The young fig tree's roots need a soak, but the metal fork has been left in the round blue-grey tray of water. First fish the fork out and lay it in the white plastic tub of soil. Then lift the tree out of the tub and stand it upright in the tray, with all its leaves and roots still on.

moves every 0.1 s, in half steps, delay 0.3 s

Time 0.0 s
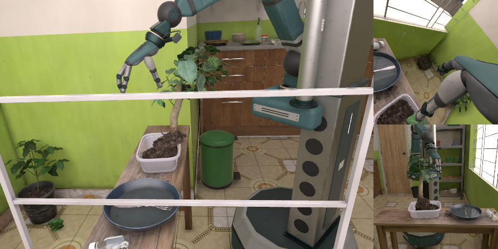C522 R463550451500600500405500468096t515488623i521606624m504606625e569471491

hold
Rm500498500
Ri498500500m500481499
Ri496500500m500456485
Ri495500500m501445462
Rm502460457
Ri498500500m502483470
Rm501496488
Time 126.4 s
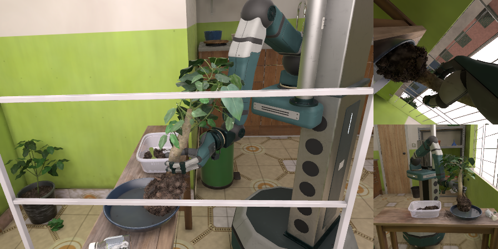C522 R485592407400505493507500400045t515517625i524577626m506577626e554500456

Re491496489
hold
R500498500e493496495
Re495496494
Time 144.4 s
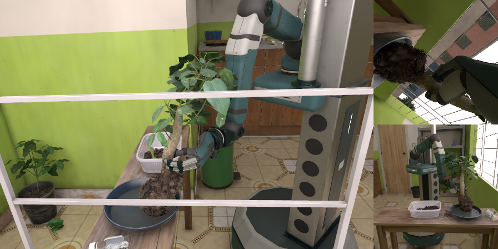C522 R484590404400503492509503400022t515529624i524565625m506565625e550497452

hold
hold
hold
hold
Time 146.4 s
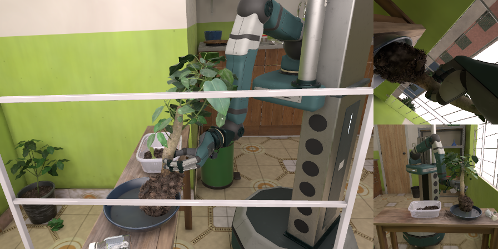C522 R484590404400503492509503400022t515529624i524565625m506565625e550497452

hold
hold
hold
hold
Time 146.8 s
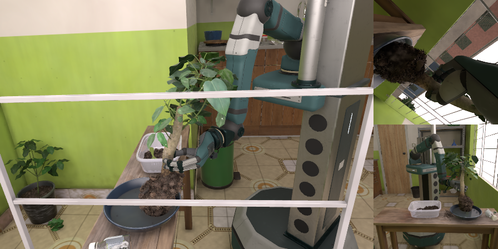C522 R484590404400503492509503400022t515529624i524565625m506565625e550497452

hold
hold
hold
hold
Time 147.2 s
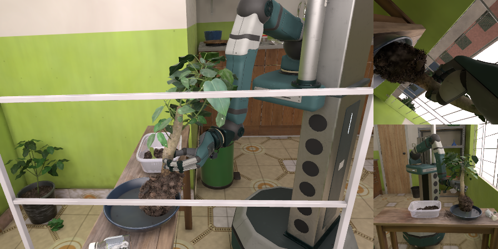C522 R484590404400503492509503400022t515529624i524565625m506565625e550497452

hold
hold
hold
hold
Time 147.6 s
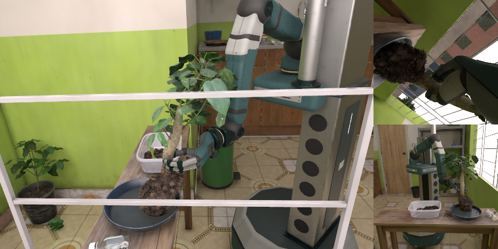C522 R484590404400503492509503400022t515529624i524565625m506565625e550497452

hold
hold
hold
hold
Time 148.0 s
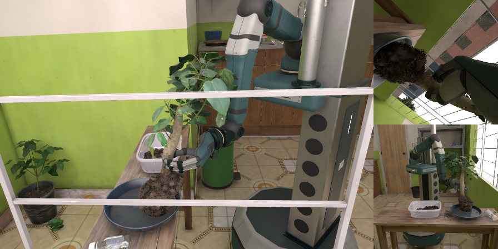C522 R484590404400503492509503400022t515529624i524565625m506565625e550497452

hold
Rt503524492m499486494
hold
hold
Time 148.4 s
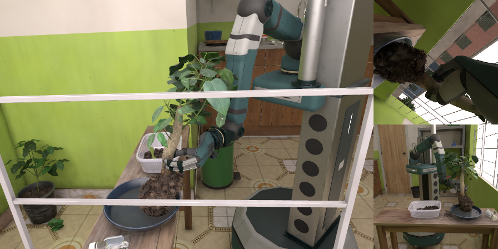C522 R484590404400503492509503400022t515529624i524565625m506565625e550497452

hold
hold
hold
hold
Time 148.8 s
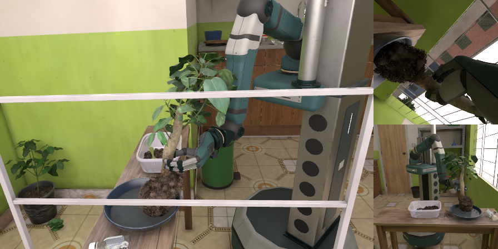C522 R484590404400503492509503400022t516528624i524565625m506564625e550497452

hold
hold
hold
hold
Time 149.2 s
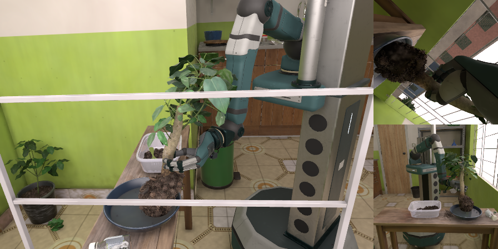C522 R484590404400503492509503400022t516528624i524565625m506564625e550497452

hold
hold
hold
Rt501525491i498487496m499487494
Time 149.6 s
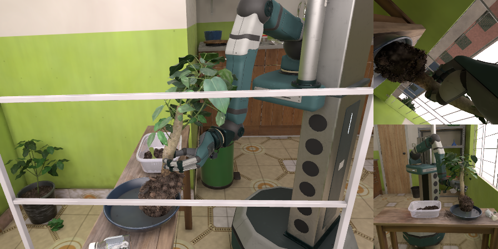C522 R484590404400503492509503400022t516528624i524565625m506564625e550497452

hold
hold
hold
hold
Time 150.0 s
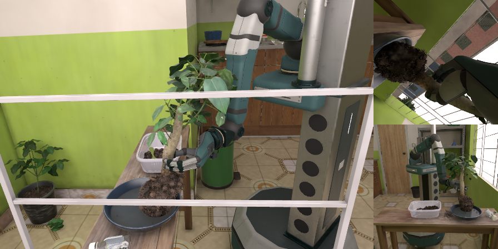C522 R484590404400503492509503400022t516528624i524565625m506564625e550497452

hold
hold
hold
hold
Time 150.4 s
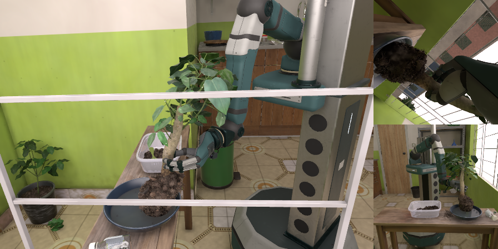C522 R484590404400503492509503400021t516528624i524565625m506564625e550497452

hold
hold
hold
hold
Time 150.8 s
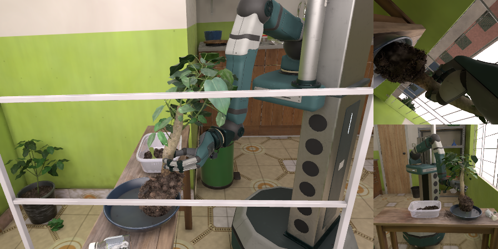C522 R484590404400503492509503400021t516528624i524565625m506564625e550497452

hold
hold
hold
hold
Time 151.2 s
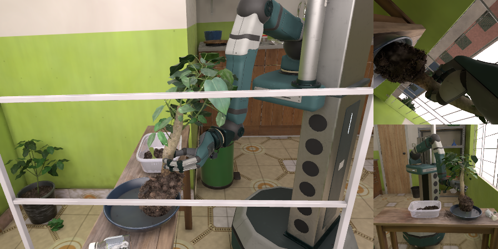C522 R484590404400503492509503400021t516528624i524565625m506564625e550497452

hold
hold
hold
hold
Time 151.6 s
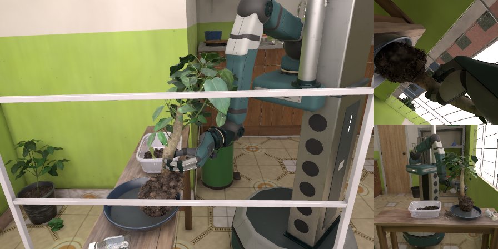C522 R484590404400503492509503400021t516528624i524565625m506564625e550497452

hold
hold
hold
hold
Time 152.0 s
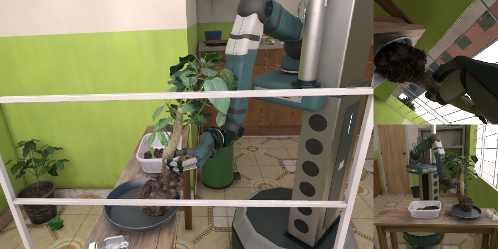C522 R484590404400503492509503400021t516528624i524565625m506564625e550497452

Rt500524491m500487494
hold
hold
hold
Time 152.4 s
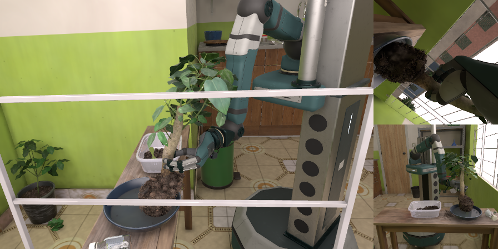C522 R484590404400503492509503400021t516528624i524565625m506564625e550497452

hold
hold
hold
Rt502524492
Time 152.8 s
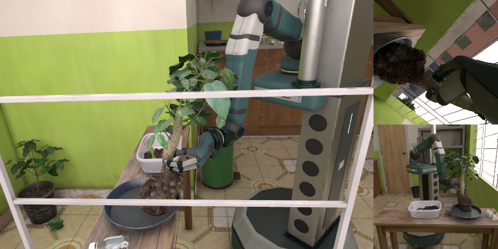C522 R484590404400503492509503400021t514528624i524565625m507565625e550497452

hold
hold
hold
hold
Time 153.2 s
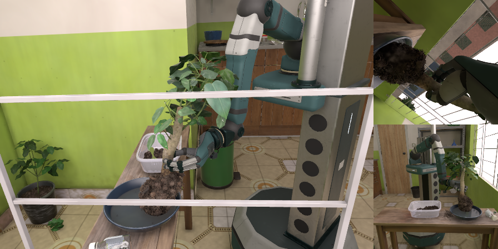C522 R484590404400503492509503400021t514528624i524565625m507565625e550497452

hold
hold
hold
Rt503525492
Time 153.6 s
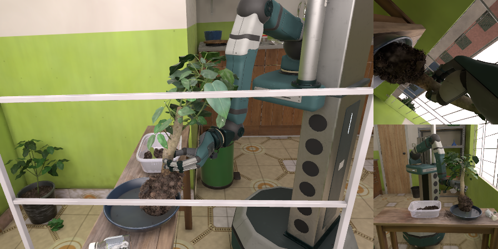C522 R484590404400503492509503400022t515528624i524565625m507565625e550497452

hold
hold
R500500500498500498500
R502502500496500498500
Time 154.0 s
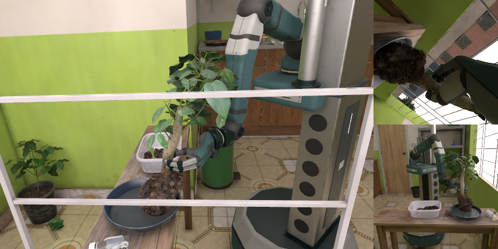C522 R484590404400503492509503400022t515528624i524565625m507565625e550497452

R502504500496500498500
R502504500
R500504502
R502504502
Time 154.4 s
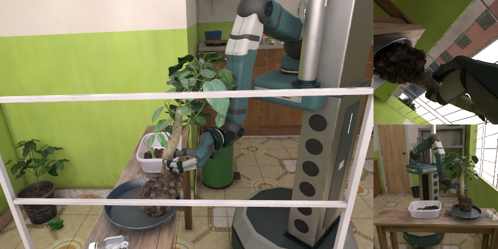C522 R484590404400504492509502400022t515528624i524565625m507564625e550498452

R502502500
R502502500
R502502502
hold
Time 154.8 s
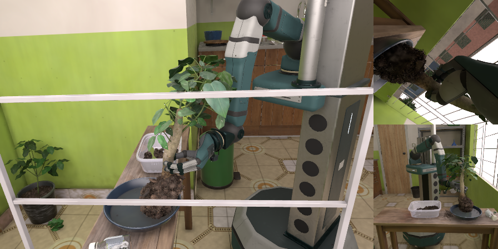C522 R484592404400505492508501400022t515528624i524565625m507564625e550499452

hold
hold
hold
hold
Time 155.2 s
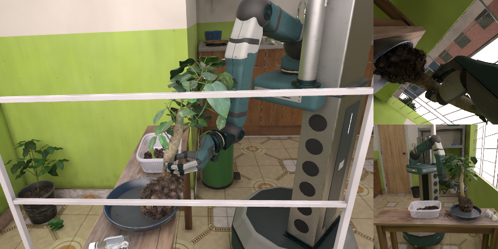C522 R484592404400504491509501400022t515528624i524565625m507564625e550500451

hold
hold
hold
hold
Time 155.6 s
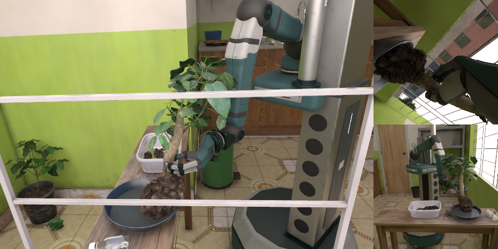C522 R484593404400505491509501400022t515528624i524565625m507564625e550500451

hold
hold
hold
hold
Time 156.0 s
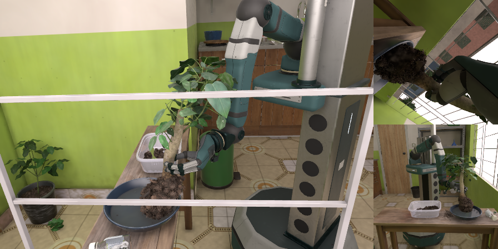C522 R484593404400505491509501400022t515528624i524565625m507564625e550500451

hold
hold
hold
hold
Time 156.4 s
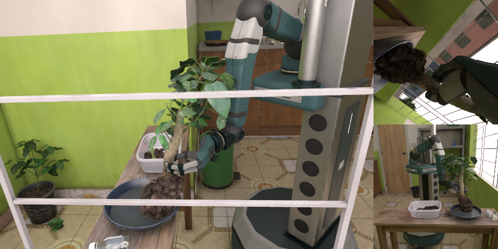C522 R484593404400505491509501400022t515528624i524565625m507564625e550500451

Rt504525491i498488496
hold
hold
hold
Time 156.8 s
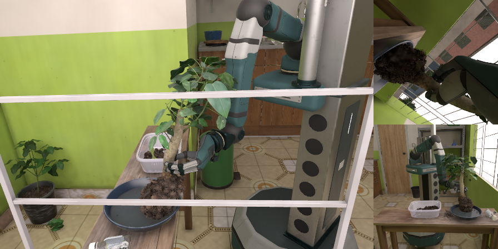C522 R484593404400505491509501400022t515528624i524565625m507564625e550500451

R502500500
hold
hold
hold
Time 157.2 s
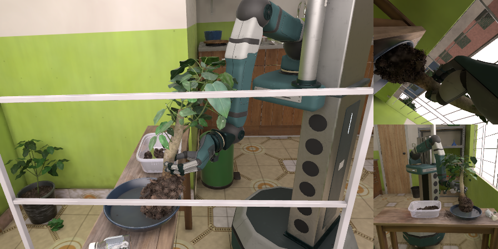C522 R484593404400505491509501400022t515528624i524565625m507564625e550500451

hold
hold
hold
hold
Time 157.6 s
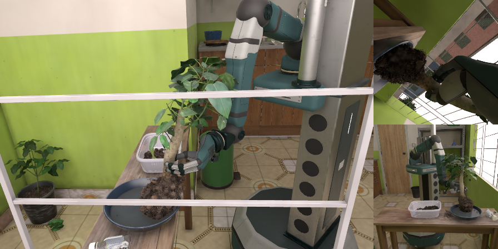C522 R485593404400505491509501400022t515528624i524565625m507564625e550500451

R500500500
hold
hold
R498500502498500498500
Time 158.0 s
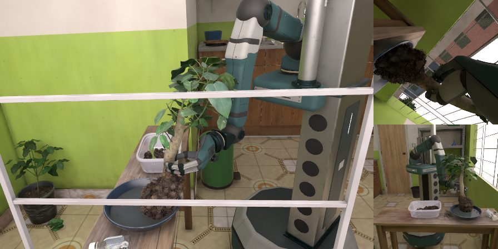C522 R485593404400505491509501400022t515528624i524565625m507564625e550500451

Rt502514496i499493498m499492497
Rt500501500i500499500m500499500
R500500500500500500500t500498500i500502500m500502500
Rt500497500i500504500m500504500
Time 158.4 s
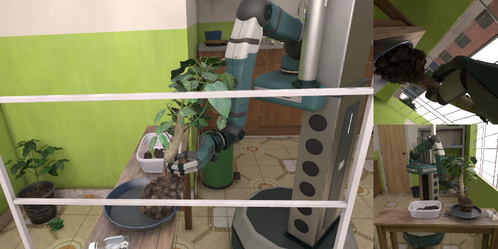C522 R484593404400505492508500400022t515528624i524565625m507564625e550500451

Rt500494500i500507500m500507500
R500500500i500506500m500506500
Rt500497500i500503500
hold
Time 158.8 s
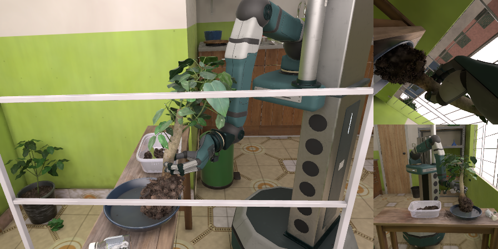C522 R484593404400505492508500400027t515525624i524567625m507567625e550500452

hold
hold
hold
hold
